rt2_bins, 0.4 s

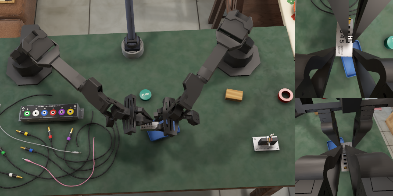R 414 62 147, 6 75 -66, 100 -2 6, 5. L 423 91 114, 4 -47 -88, -100 3 -6, 30. Camera 932 60 1441, -43 0 -90, 4 100 -2

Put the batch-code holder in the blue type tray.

0 128 128 125 128 129 127 255 128 128 128 128 128 128 179
